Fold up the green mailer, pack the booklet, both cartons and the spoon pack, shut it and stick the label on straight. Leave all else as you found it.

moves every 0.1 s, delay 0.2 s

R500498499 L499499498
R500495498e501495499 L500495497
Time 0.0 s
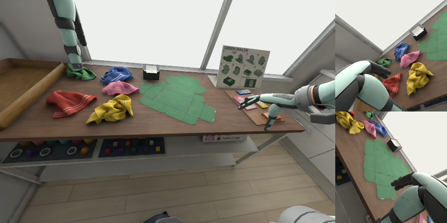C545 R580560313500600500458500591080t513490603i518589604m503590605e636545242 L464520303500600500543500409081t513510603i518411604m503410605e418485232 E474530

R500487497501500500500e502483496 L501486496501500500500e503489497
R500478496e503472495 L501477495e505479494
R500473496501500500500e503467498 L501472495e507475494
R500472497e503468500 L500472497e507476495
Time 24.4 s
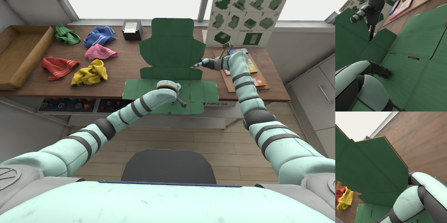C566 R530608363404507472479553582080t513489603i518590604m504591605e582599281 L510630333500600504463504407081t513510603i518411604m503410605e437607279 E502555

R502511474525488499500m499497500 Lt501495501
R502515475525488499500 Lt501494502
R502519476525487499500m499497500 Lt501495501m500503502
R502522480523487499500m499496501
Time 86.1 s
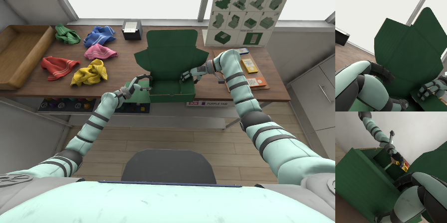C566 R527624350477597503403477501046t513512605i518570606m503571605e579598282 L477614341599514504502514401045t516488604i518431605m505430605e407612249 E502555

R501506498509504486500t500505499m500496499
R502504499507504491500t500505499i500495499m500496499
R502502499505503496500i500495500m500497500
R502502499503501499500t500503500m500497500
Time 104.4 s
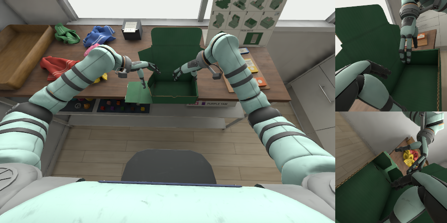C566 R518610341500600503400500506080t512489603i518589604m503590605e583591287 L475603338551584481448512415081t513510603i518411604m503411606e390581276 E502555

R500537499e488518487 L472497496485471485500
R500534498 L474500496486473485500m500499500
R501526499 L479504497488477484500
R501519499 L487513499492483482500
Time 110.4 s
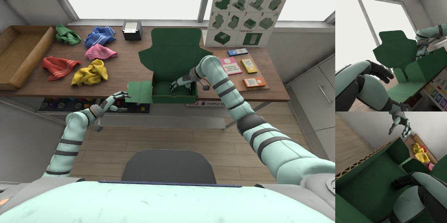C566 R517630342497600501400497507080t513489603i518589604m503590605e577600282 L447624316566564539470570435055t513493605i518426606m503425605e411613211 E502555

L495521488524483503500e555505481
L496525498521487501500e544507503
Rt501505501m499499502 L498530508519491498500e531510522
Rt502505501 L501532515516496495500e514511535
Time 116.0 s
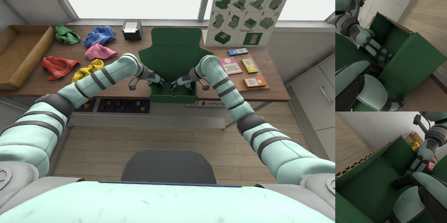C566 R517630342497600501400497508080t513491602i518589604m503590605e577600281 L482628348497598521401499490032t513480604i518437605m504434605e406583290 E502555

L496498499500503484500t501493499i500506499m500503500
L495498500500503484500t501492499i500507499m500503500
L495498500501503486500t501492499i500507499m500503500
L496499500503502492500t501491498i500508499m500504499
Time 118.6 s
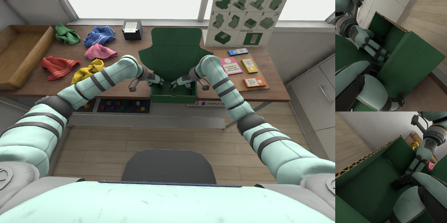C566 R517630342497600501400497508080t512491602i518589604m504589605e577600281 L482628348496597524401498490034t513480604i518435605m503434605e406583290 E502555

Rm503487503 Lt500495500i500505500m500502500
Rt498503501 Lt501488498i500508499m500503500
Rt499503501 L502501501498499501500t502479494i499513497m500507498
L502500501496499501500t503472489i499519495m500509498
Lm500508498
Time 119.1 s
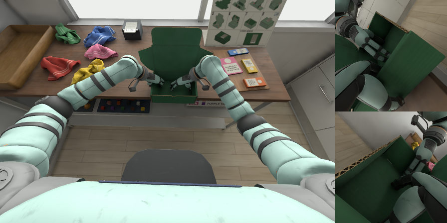C566 R517630342497600501400497508080t512491602i518589604m504589605e578600281 L482628348496597524401498489028t513478604i518438605m503436605e406583290 E502555

L502500500499500500500t504472488i500519495m500509498
Rm503489502 L502499500499501496500t504472488
L502498499500503490500i500514495
L501497499500503486500i499512496m501503499
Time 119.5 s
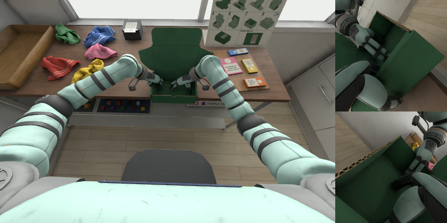C566 R517630342497600501400497508080t513491603i518589604m504589606e578600281 L481628348497598521401499489019t513475603i518444604m503442604e406583290 E502555

L501496499500503485500
L500496499500504484500
Rm502491503 L500496499500504485500t504472488i499514495m500506499
Rm502492503 L500496499502502490500i499515494m500507498
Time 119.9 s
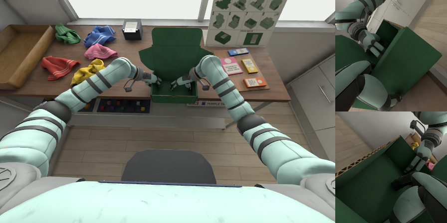C566 R517630342497600501400497508080t513491603i518589604m504587605e578600281 L481628348517596521402519494013t513471602i518447604m504444603e404588284 E502555

L500497499504500496500i500515494m500507498
Rt499503500m501493503 L501498498508499503500t503474487i500511496m500505499
L501499498511498508500
Rm501493502 L501499498509498506500
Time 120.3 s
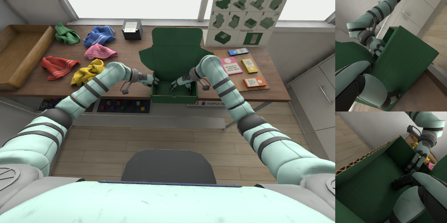C566 R517630342497600501400497508080t513492603i518589604m504588606e577600281 L480628347526593524404528497005t513468603i517451603m504449603e402590281 E502555

Rt500502500 Lt503475487i500514495m500507497
hold
Rm501493502 Lt503475487i500515494m500509497
Rm501494502
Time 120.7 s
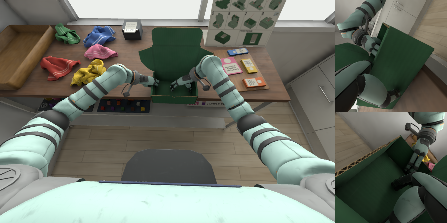C566 R517630342497600501400497508080t512492602i518589604m504588606e577600281 L479628348519592533402521497005t513466602i518450604m504448604e401590280 E502555

Rt501502501
hold
Rm501495502
hold
Lt503474486i497514494m500509495
Rm501496502 L502498499505500503500t502479490i497511496m500508496
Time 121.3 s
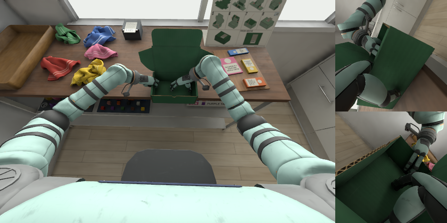C566 R517630342497600501400497508080t512492603i518589604m504588605e577600281 L479628348519592533402522497004t513466603i520451604m504448604e401590280 E502555

L502494499514499508500t501483493i498508497m500506497
Rm501497502 L502492498521497508500t501486494i499506498m501505497
Rt502502500 L502493497526497505500t500488495i500505498m501505497
Rm500497502 L501497497523499502500t499489496i500505499m500505498
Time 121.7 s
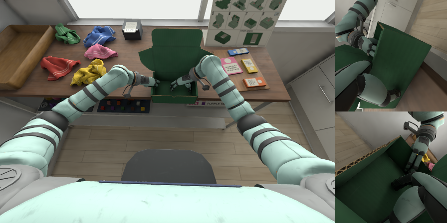C566 R517630342497600501400497508080t513492603i518589604m504588605e577600281 L479626348510584553401513498005t515467603i518450604m504448604e399591277 E502555

Rm500497502 L500503498513500499500t498490496i500504499m500503498
Rm500497502 L500508499505501498500t497490496i499502499m500503499
L499511499503502499500t497490496m500502499
L499512499504502499500t500490497i499504499m500500501
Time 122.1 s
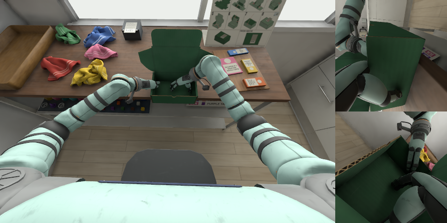C566 R517630342497600501400497507080t512493603i518589604m503589605e577600282 L479626348510576564401513499006t514469604i518451604m504449603e399596273 E502555

Rm501497502 L499511500504502499500t500490497
Rt503501500 Li500503499
L498511500
Rt504501500
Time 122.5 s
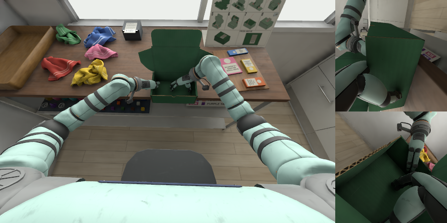C566 R517630343497600501400497507080t512493602i518589604m503590605e577600282 L479626348510577563401514499007t513469604i517451604m504449604e398595274 E502555

Rt504501501m501497502
hold
hold
Rt505501500
Rt505501500
hold
Lt501491497
hold
Rm501498501
hold
Rt505501500
hold
hold
Rt506501501
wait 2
Rm501498502
Rt506501500
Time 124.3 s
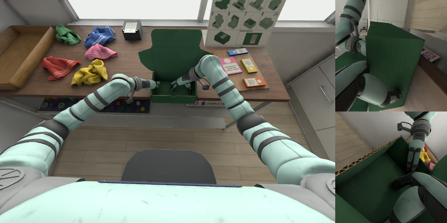C566 R517630343498600501400498507080t513493603i518589604m504590605e576600282 L479626348510577563401514499007t513469604i517451604m504449604e398595274 E502555

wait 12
R500502499 L500505499505499504500
R500492499 L500500499505495507500t501483493i500507497m500503498
R500478499t499498501m501497502 L500499499505496505500t503474487i500514494m500507497
R500464498t495496501m500499500 Lt503474486i499517492m500508496
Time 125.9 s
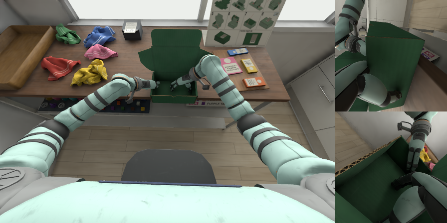C566 R517629342498600501400498507080t518493603i518589604m504590606e578599282 L479626347505577563400509497006t514468604i517451604m504448605e400597272 E502555

R500455498m499501499e505482514 Li499518492m500509496
R503454500m499502498e505480515 L500501500
R516466507499505500500 L499501507502498500500t504474486
R530480515499510500500 L498501514502496500500
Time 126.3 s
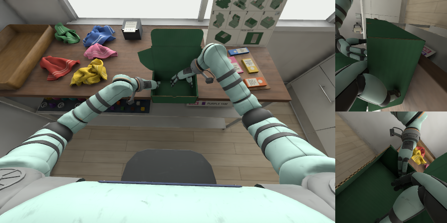C566 R518611341500600501400500507080t513490603i518589604m504588606e581592287 L479625347502575566400507495004t512466603i513451604m503449604e401598271 E502555

R537486519500512500500 L498502517501495500500
R535487518500512500500 L498502518501495500500
R521492510500508500500 L497501518502495500500
R507497502 L497501516502496501500
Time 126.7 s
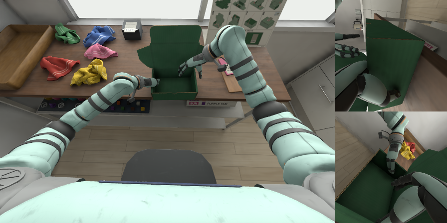C566 R530604348500600500402500522080t513490603i518589604m503590605e589586288 L478625353498575566401507490004t513466603i514451604m503449604e404598274 E502555

L498502510502497501500
hold
hold
L499501500502500500500
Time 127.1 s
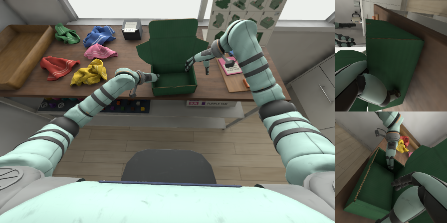C566 R534602350500600500404500526080t513490603i518589604m503590605e590586287 L478625358495575566401506485004t513466603i514451604m503449604e406597276 E502555

hold
L499502500
hold
hold
R500500500
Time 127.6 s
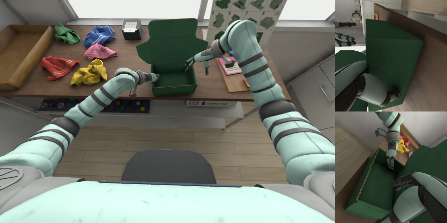C566 R534603350500600500404500526080t513490603i518589604m503590605e590586288 L477625358495575566401507485004t513466603i514451604m503449604e406597276 E502555

hold
R500500499 Lt503474486i503518491
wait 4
B503498500
B513491500
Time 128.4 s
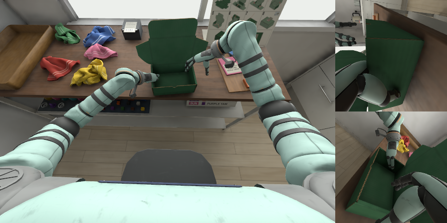C566 R534603350500600500404500526080t513490603i518589604m503590605e590586287 L477625358495575566401507485004t512467603i514451604m503449604e406597276 E502555

B525483500
B535476500
B543471500
B547469501
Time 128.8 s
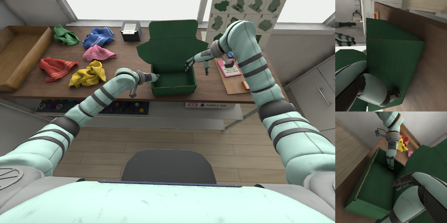C566 R534602351500600501404500526080t513490603i518589604m503590605e593586292 L478625359495575566401507485004t512467603i514451604m503449604e409598280 E502555

B547469501
B543471500
B536476500
B526482500
